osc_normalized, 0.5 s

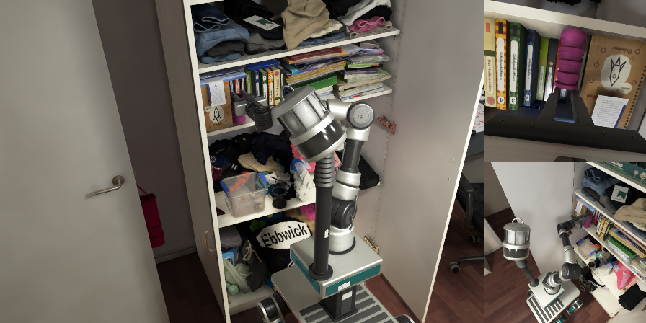R 559 147 1350, 100 -6 -3, 6 100 0, 30. Camera -1032 794 2110, 78 -31 -54, -41 -91 -7

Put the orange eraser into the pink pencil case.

[-0.126, 0.007, 0.024, 0.000, -0.001, -0.012, 0.32]
